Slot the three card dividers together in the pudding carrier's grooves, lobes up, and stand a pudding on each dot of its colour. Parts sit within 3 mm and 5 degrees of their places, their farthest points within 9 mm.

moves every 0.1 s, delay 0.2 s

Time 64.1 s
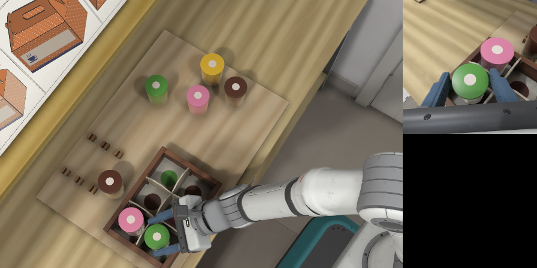C570 R473810302424563484479499598062e568695299

R500495500
R500488500500500500513
R498478504
R494471510500500501500
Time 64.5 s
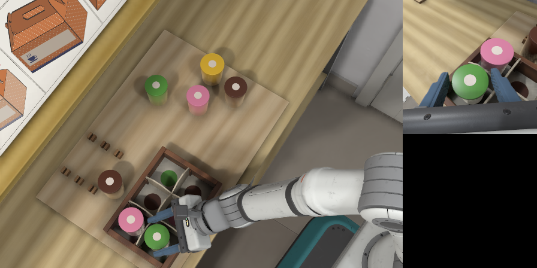C570 R473808302424563484479500598062e569694298

R487478523499500502500
R480491535499500503500
R474503545499500503500
R471508549499500504500
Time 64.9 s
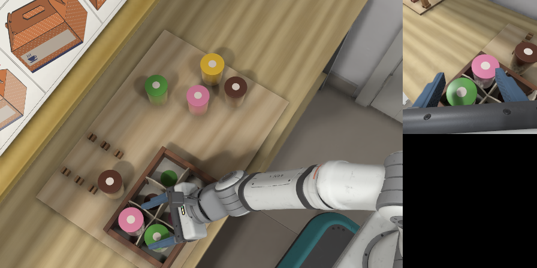C570 R469800310422561484479500598075e572693301

R472508548
R475508544500500503500
R481505533
R488504521
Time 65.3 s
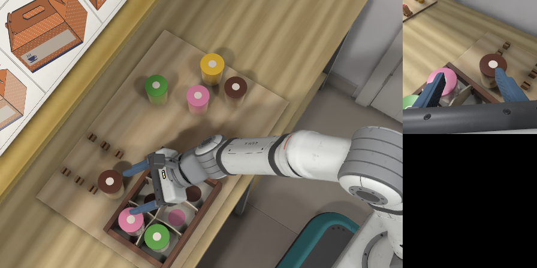C570 R458803329420558483479500598075e562700311

R494502510500501501500
hold
hold
R500499500
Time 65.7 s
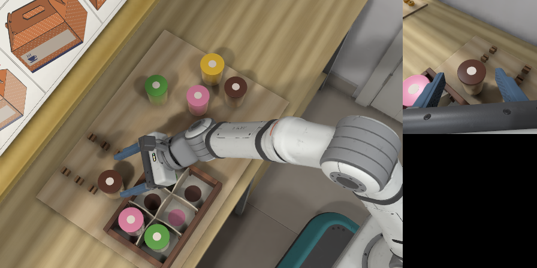C570 R455804335419556483479500598075e559703315

hold
hold
hold
hold
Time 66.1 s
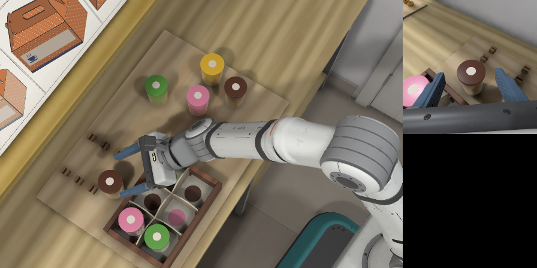C570 R454804335419556483479500598075e559703315

hold
hold
R496503499
R491508499
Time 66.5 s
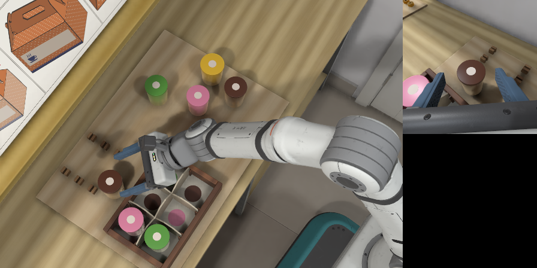C570 R454804335419556483479500598075e559703315

R484514498
R481517498500500499500
R484516498
R490513498500500500471
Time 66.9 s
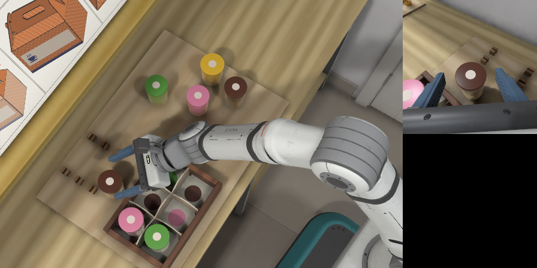C570 R449809334419557483479500598075e553707316

R496507499
R499504499
R500501500
hold
